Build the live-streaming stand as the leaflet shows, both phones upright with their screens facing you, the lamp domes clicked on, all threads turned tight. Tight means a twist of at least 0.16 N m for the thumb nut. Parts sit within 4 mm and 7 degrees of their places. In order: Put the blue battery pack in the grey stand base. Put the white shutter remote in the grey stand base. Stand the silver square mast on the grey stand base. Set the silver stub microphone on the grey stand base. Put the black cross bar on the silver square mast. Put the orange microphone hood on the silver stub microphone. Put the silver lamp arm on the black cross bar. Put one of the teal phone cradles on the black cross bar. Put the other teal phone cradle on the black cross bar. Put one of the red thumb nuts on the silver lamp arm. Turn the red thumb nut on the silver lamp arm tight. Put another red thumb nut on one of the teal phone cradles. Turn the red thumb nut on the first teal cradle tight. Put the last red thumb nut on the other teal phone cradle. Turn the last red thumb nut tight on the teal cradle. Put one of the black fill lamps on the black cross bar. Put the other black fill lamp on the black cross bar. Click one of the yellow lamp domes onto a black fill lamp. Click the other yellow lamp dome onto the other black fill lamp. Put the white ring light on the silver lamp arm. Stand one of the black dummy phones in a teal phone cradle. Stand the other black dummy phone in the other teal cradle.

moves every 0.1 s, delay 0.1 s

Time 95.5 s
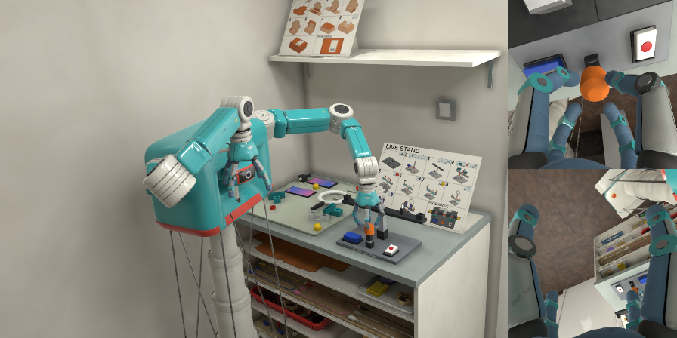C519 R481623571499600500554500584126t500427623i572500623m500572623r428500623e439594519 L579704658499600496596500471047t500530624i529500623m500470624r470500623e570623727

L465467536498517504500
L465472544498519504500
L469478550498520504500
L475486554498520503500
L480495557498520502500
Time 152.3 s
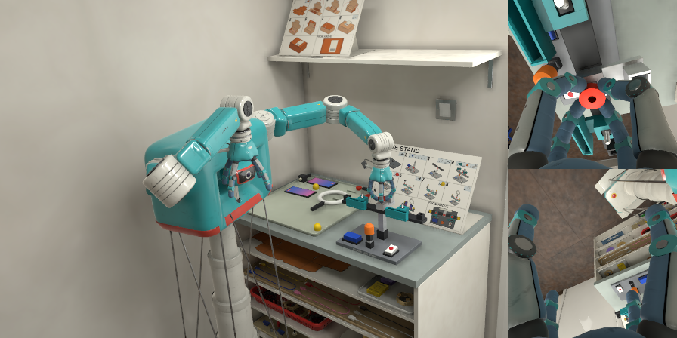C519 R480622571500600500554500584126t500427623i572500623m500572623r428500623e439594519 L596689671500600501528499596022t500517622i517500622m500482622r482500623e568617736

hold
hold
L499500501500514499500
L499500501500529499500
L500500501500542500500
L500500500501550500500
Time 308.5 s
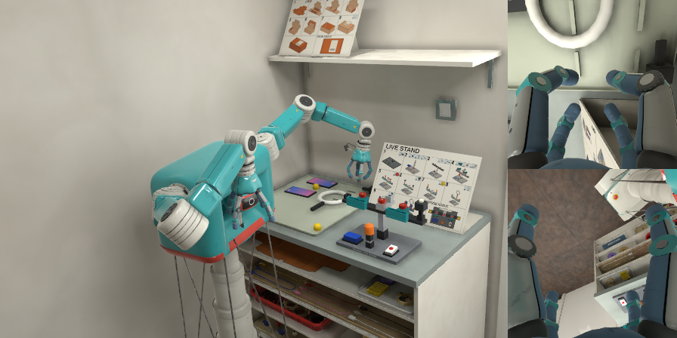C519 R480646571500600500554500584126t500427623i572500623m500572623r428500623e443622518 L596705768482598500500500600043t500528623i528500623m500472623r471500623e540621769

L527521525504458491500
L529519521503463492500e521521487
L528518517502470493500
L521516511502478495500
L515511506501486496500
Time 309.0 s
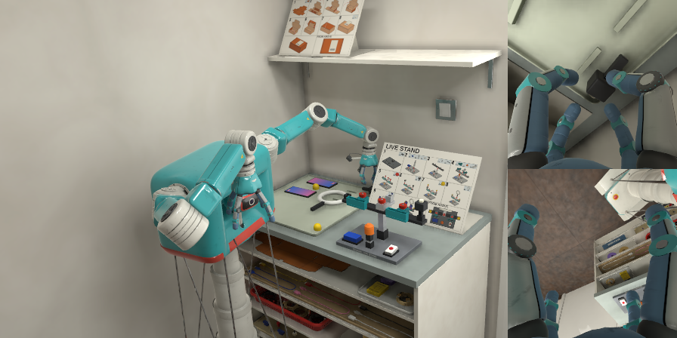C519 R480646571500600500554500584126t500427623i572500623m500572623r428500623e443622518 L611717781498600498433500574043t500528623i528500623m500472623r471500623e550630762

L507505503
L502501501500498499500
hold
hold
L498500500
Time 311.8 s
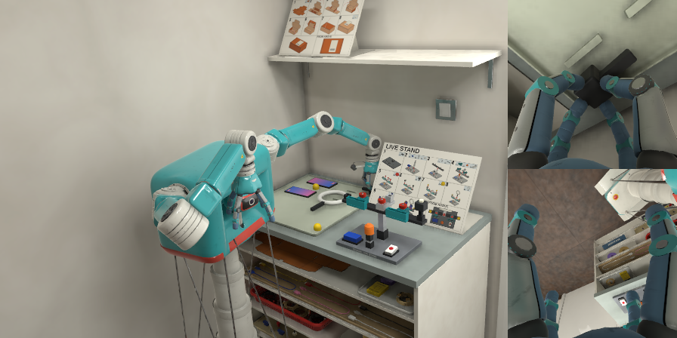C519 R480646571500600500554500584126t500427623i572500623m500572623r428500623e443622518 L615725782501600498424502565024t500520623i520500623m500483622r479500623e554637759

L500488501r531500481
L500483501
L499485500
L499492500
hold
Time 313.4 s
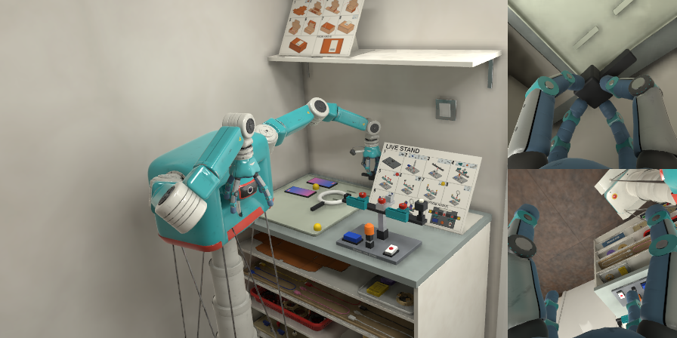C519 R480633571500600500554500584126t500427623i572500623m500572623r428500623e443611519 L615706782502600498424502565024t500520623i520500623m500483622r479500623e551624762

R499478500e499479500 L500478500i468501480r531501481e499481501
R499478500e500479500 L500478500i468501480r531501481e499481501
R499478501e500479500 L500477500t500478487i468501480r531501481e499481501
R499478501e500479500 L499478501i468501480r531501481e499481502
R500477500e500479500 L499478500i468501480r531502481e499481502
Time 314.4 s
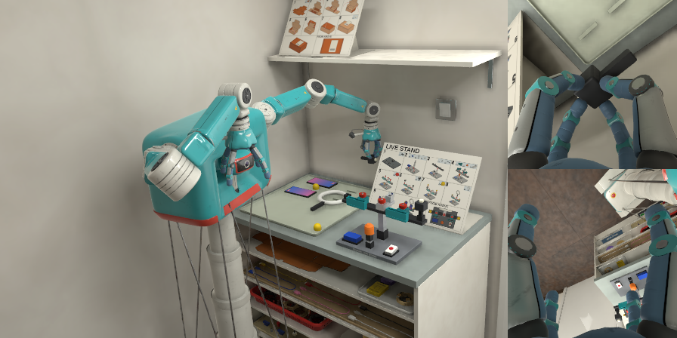C519 R480614571500600500554500584126t500427623i572500623m500572623r428500623e443590518 L614687782501600498424502565024t500520622i520500623m500483622r479500623e550605764

Li468502480r531502481
L499497501i468502480r531502481
R499498501 Li468502480r531502481
L496496500496501497500i468502480r531502481
L491495499491502494500i468502480r531502481
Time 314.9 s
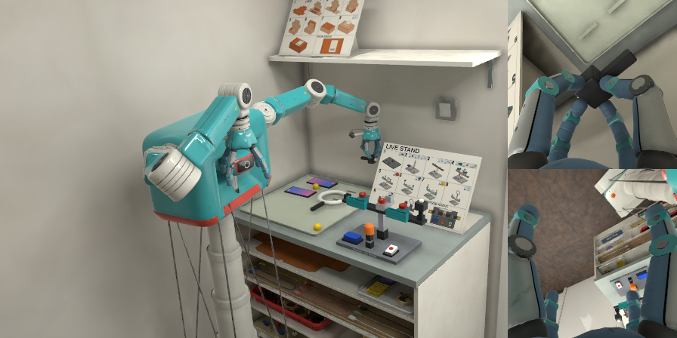C519 R480614571500600500554500584126t500427623i572500623m500572623r428500623e443591518 L615687782502600498424503565024t500520622i520500623m500483622r479500623e550605764

L485496496485503490500i468502480r531502481
L481500490481504488500i468502480r531502481
L481500483479503487500i468502480r531502481
L483499477479502486500i468502480r531502481
L484497472480502486500i468502480r531502481
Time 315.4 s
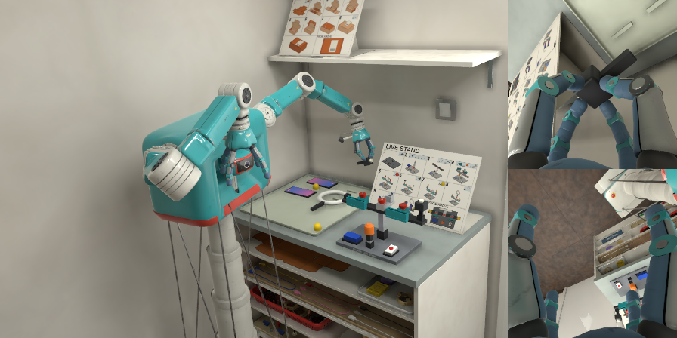C519 R480614571499600500554500584126t500427623i572500623m500572623r428500623e443591518 L606686776521592467432538562024t500520622i520500623m500483622r479500623e540597771

L483495468481502487500i468502480r531502481
L483492464481501487500i468502480r531502481
L483490461481500486500i468502480r531502481
L482488457482500485500i468502480r531502481
L481486454482500485500i468502480r531502481
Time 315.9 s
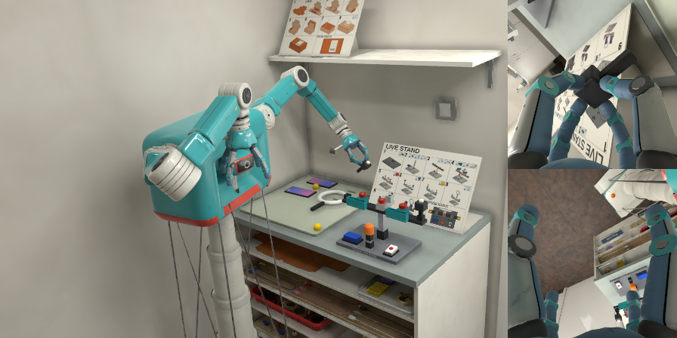C519 R480614571499600500554500584126t500427623i572500623m500572623r428500623e443591518 L598683756542567439447573544024t500520622i520500623m500483622r479500623e533590773

L479486453483499485500i468503480r531503481
L478486451484498485500i468503480r531503481
L476487452486498485500i468503480m500529480r531503481
L473488451487498485500i468503480r531503481
L470491452488497484500i469503480r531503481
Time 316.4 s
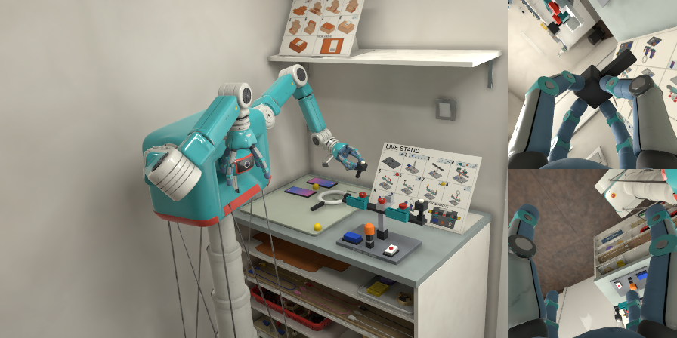C519 R480614571500600500554500584126t500427623i572500623m500572623r428500623e443591518 L586675729558533426470594518024t500520622i520500623m500483622r479500623e532588774

L467494453489497484500i469503480r531503481
L466499459491497485500i469503480r531503481
L466504465493497487500i469503481r531503482
L472509475496497490500i469503481r531503482
L480512485497498493500i469503481r531503482
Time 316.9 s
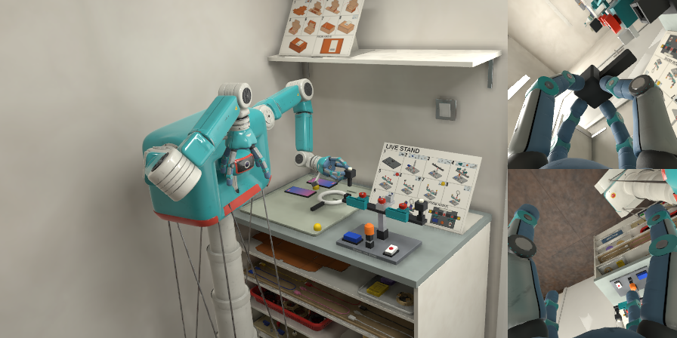C519 R480614571500600500554500584126t500427623i572500623m500572623r428500623e443591518 L570674706568504427495600501024t500520622i520500623m500483622r479500623e537603774

L489509494i469503481r531503481
L496503498i469503481r531503481
L499500500i469503481r531503481
Li469503481r531503481
Li469503481r531503482
L502499500501500501500i469503481r531503482
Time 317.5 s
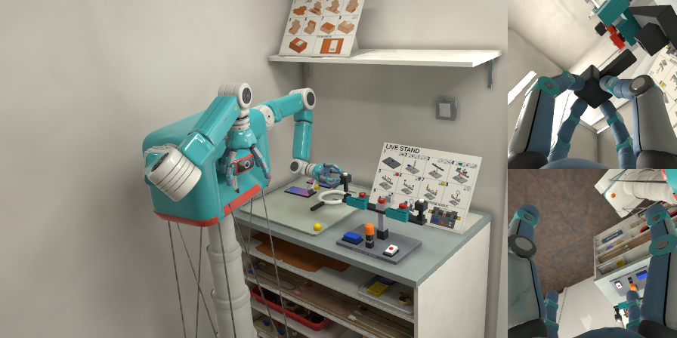C519 R480614571500600500554500584126t500427623i572500623m500572623r428500623e443591518 L566677703569500428499600499024t500520622i520500623m500483622r479500623e539613773

L505499498501500502500i469503481r531503481
L504498498501500502500i469503481r531503481
Li469503481r531503481
L500501500i469503481r531503481
L499504500i469503481r531503481
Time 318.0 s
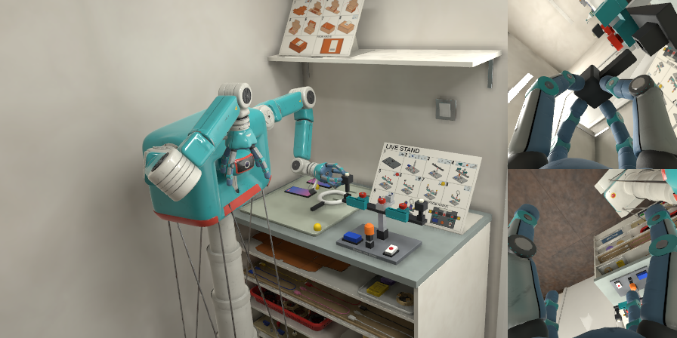C519 R480614571500600500554500584126t500427623i572500623m500572623r428500623e443591518 L567678703569503428497600500024t500520622i520500623m500483622r479500623e539611773

L499505500i469503481r531503481
L499506501i469503481r531503481
L499507501i469504481r531504481
L499507501500500499500i469504481r531504482
L498507501499500499500i469504481r531504482
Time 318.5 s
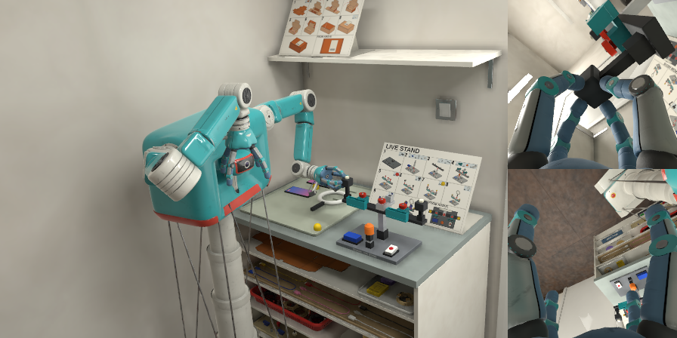C519 R480614571500600500554500584126t500427623i572500623m500572623r428500623e443591518 L567681703569502428497600500024t500520622i520500623m500483622r479500623e540615773

L498508501499500499500i469504481r531504481
L498508501i469504481r531504481
L499506501499499499500i469504481r531504481
L498503500i469504481r531504481
L499500500500500499500i469504481r531504481
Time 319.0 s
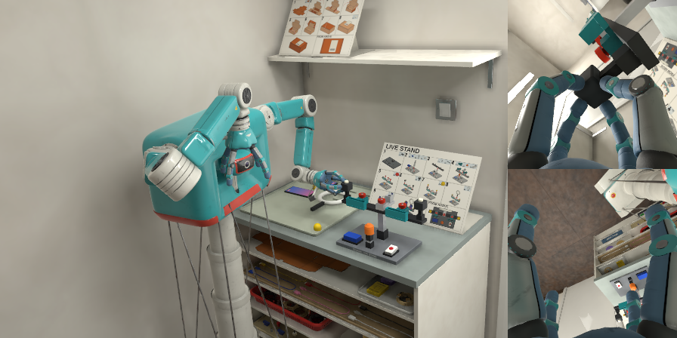C519 R480614571500600500554500584126t500427623i572500623m500572623r428500623e443591518 L567686703569500428499600499024t500520622i520500623m500483622r479500623e540620772

Li469504481m500528480r531504481
Li469504481r531504481
Lt500480489i473502485m500525484r527502485
L499499501t500491496i488502495m500511495r512502495
Lt500501500i501500500m500499500r499500500
L499499501t500502500i502500500m500498500r498500500
L499499502t500503500i502500500m500498500r498500500
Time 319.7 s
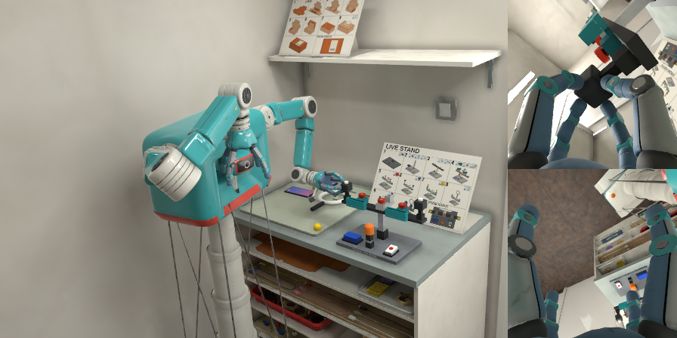C519 R480614571500600500554500584126t500427623i572500623m500572623r428500623e443591518 L566686703569499428500600499027t500522623i522500624m500481623r478500623e540621772

L497499504t500503500i503500500m500497500r497500500e501500499
L494499506t500507500i508500500m500490500r493500500e502498499
L491499509t500505500i506500500m500491500r494500500e500497501
L488499512t500504500e497498503
L486499514e494499505
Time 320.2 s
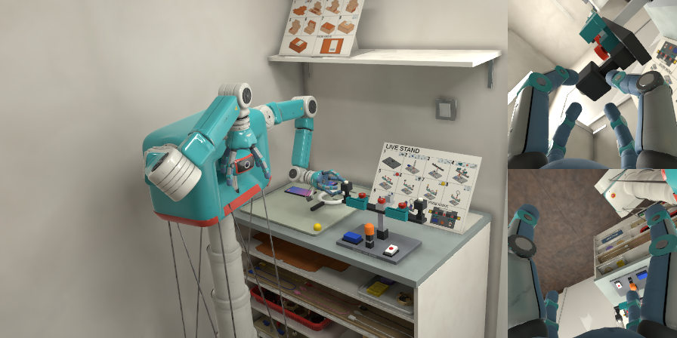C519 R480614571500600500554500584126t500427623i572500623m500572623r428500623e443591518 L563686706569499428500600499043t500529623i529500624m500473623r471500623e540620772

L486499515
L488504512504506503500
L490511507508514508500m500499500
L492518502512518510500
L492523497514521511500
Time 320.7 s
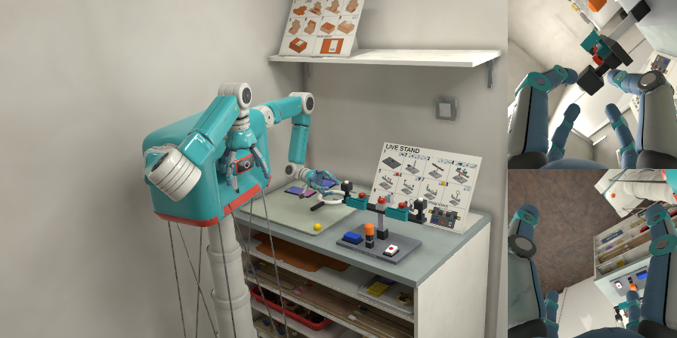C519 R480614571500600500554500584126t500427623i572500623m500572623r428500623e443591518 L557690712559510420492599507046t500530623i529500624m500470623r470500623e538616774

L491524494516521512500
L489524494518520511500
L487524496519519510500
L486523497520519510500
L487522498522517508500
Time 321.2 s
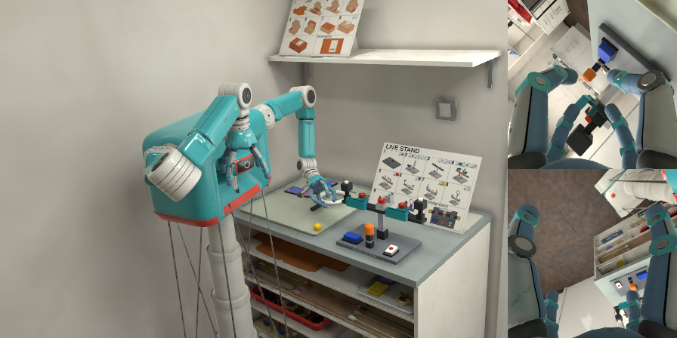C519 R480614571500600500554500584126t500427623i572500623m500572623r428500623e443591518 L550705709520546414482589543046t500530623i529500624m500470623r470500623e540610773

L487521499524516507500
L487519500525514506500
L489518501526512504500
L491516501526510501500
L494513501526508499500
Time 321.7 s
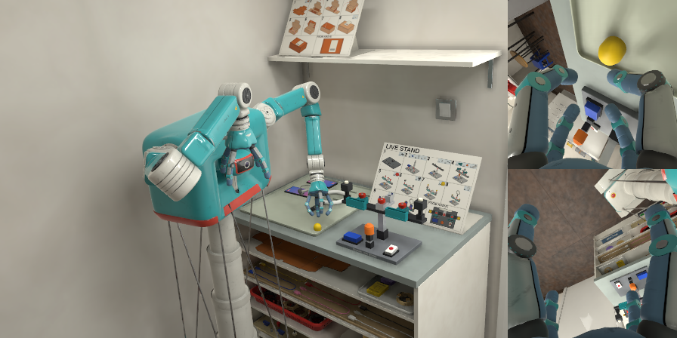C519 R480614571500600500554500584126t500427623i572500623m500572623r428500623e443591518 L543716709493581441490558581046t500530623i529500624m500470623r470500623e544606769

L494510500526506498500
L495507499526505496500e518508481
L496504499525504495500e515512484
L496502498522502494500e516515481
L497502497517501494500e515515481
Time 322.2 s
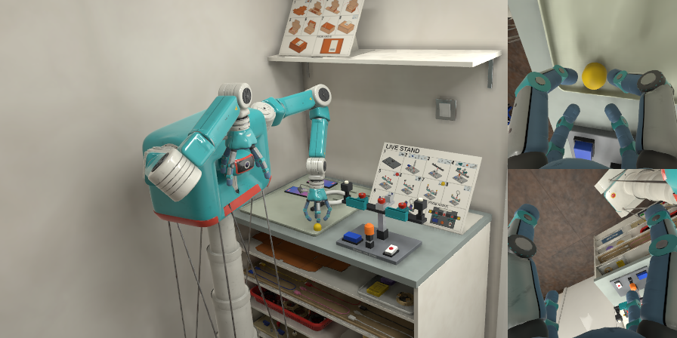C519 R480614571500600500554500584126t500427623i572500623m500572623r428500623e443591519 L540722710494599485501515599046t500530623i529500624m500470623r470500623e553609760

L499504497512501495500
L499504499506500497500
L499501501502500499500
L499499501
hold
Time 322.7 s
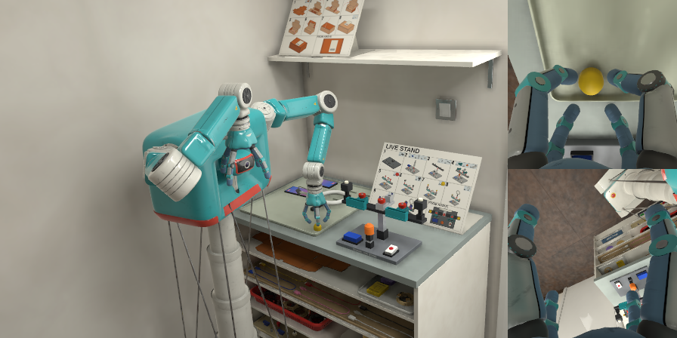C519 R480614571500600500554500584126t500427623i572500623m500572623r428500623e443591518 L540723709500600500502500600046t500530623i529500624m500470623r470500623e558615753

hold
hold
L500501500t500499500i496500499m500502500r503500499
L499504500t500495498i491500497m500507498r509500497
L499509500t500498500i497500499m500503500r503500499
L500514500t500501501i503500501m500499501r498500501
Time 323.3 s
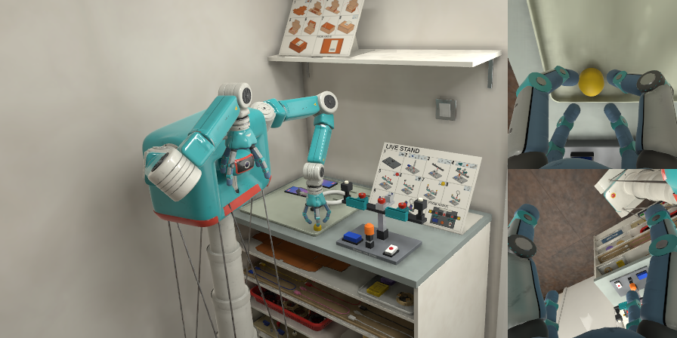C519 R480614571500600500554500584126t500427623i572500623m500572623r428500623e443591518 L540724709500600500502500600043t500528622i526500623m500472623r473500622e559616753

L500512501t500502501m500497501
L499506501
L499502500i501500500
hold
hold
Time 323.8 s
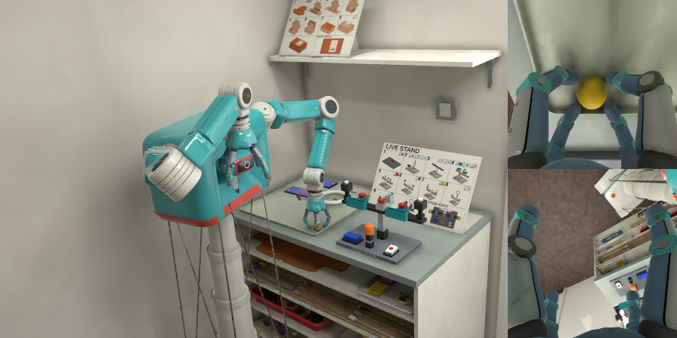C519 R480614571500600500554500584126t500427623i572500623m500572623r428500623e443591518 L540729709500600500502500600044t500529623i529500623m500471623r471500623e559620751

hold
Lt500495500i495500500m500505500r505500500
hold
Lt500495500i495500500m500505500r505500500
Lt500495500i495500500m500505500r506500500
Lt500495500i495500500m500505500r505500500
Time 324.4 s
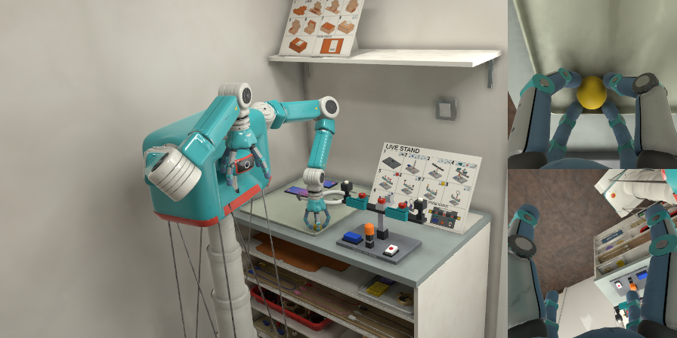C519 R480614571500600500554500584126t500427623i572500623m500572623r428500623e443591518 L540729709500600500502500600035t500524623i524500623m500475623r476500623e559620751

Lt500495500i495500500m500505500r506500500
Lt500495500i495500500m500505500r506500500
Lt500495498i492500497m500508497r508500497
Lt500485492i477500487m500523488r523500487
Lt500476484i466500475m500534476r534500475
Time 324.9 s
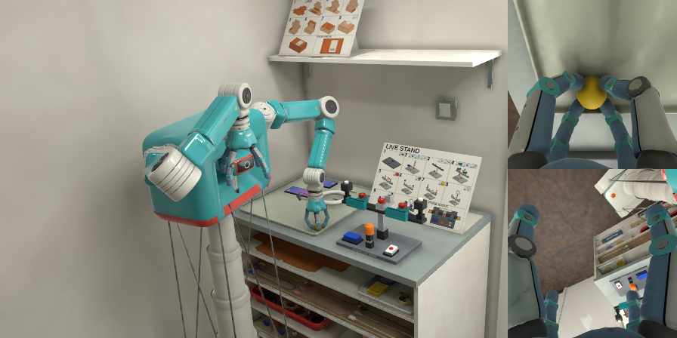C519 R480614571500600500554500584126t500427623i572500623m500572623r428500623e443591518 L540729709500600500502500600026t500519623i520500624m500480624r481500624e559620751

L499497501t500475483i464500473m500536473r536500472
L499494501r535500473
L500489500
L500484500
L499476494500496500500
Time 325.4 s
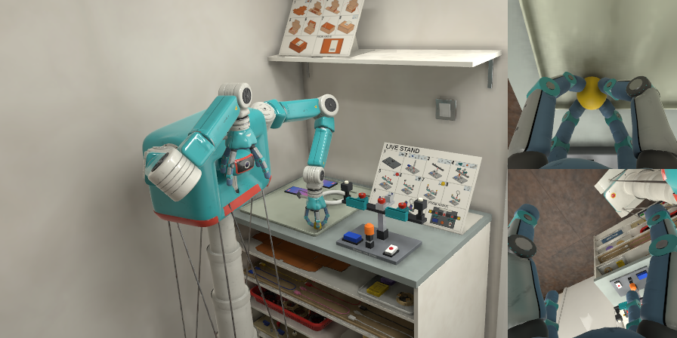C519 R480614571500600500554500584126t500427623i572500623m500572623r428500623e443591518 L540726709500600500502500600022t500517622i518500622m500481623r482500623e559618752

L497468483500489501500
L499463471501484502500
L504461461501480503500
L510462456501478503500e513485476
L516464456502477503500
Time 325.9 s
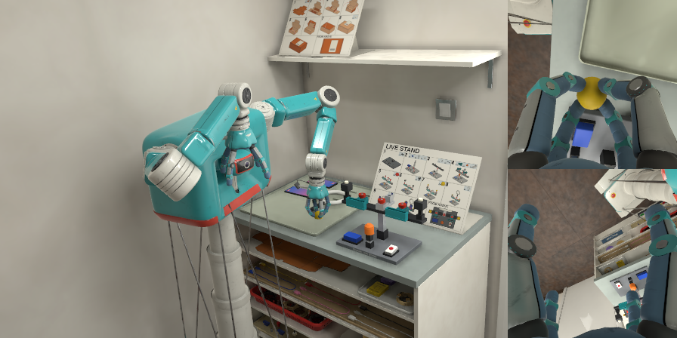C519 R480614571500600500554500584126t500427623i572500623m500572623r428500623e443591518 L541708695496600501476498597022t500517622i518500622m500481623r482500623e561610750

L522466457502478502500
L526468458502478502500
L530470460502479502500
L534471462502479501500
L538473464502479500500e507489474
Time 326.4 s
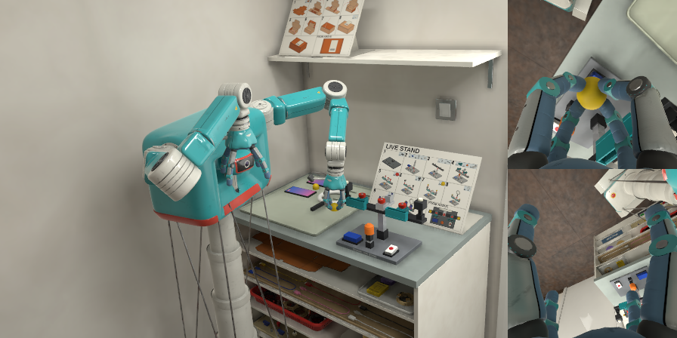C519 R480614571500600500554500584126t500427623i572500623m500572623r428500623e443590518 L555691673492600503439493579022t500517622i518500622m500481623r482500623e567603736

L540475466501480499500
L542477469501481499500
L545479472501481499500
L546481474501482498500
L547483476501483498500
